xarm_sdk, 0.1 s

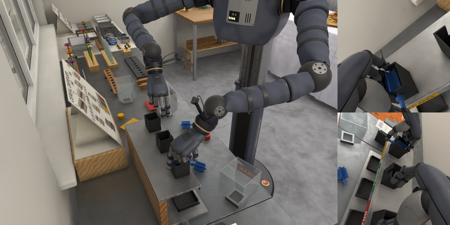R 514 -106 265, 0 0 -100, 65 76 0, 71, tips 15 4 124, 24 90 125, 6 90 125, -10 40 66, -22 39 60. L 654 86 200, 2 0 -100, -87 49 -2, 53, tips 15 -1 125, 15 -93 127, 6 -45 62, -10 -43 56, -22 -42 51. Base. Camera 1151 461 819, -63 -54 -56, -62 78 -5
right.set_servo_cartesian([514.3, -105.6, 265.5, -180.0, 0.4, 139.7])
right.set_gripper_position(627)
right.move_thumb(15.0, 3.7, 124.3)
right.move_index(23.6, 89.5, 125.3)
right.move_middle(6.0, 89.5, 125.2)
right.move_ring(-9.9, 39.9, 65.8)
right.move_little(-21.5, 38.8, 59.8)
left.set_servo_cartesian([654.2, 86.3, 199.7, -178.7, 0.4, -119.2])
left.set_gripper_position(469)
left.move_thumb(15.2, -1.4, 124.7)
left.move_index(14.9, -93.3, 127.0)
left.move_middle(6.2, -45.3, 62.4)
left.move_ring(-10.3, -42.6, 56.1)
left.move_little(-22.1, -42.0, 50.7)
base.move(0.0, 0.0, 0.0)

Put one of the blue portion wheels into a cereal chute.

right.set_servo_cartesian([514.4, -105.5, 265.4, -180.0, 0.4, 139.7])
right.set_gripper_position(630)
right.move_thumb(15.2, 3.5, 124.2)
right.move_index(23.5, 89.7, 125.2)
right.move_middle(6.0, 89.7, 125.2)
right.move_ring(-10.0, 39.9, 65.7)
right.move_little(-21.3, 38.7, 59.8)
left.set_servo_cartesian([653.5, 86.9, 197.9, -178.8, 0.5, -119.3])
left.set_gripper_position(337)
left.move_thumb(16.7, -14.0, 124.8)
left.move_index(15.2, -81.8, 127.9)
left.move_middle(6.2, -45.3, 62.3)
left.move_ring(-10.7, -42.1, 55.9)
left.move_little(-21.7, -42.0, 50.6)
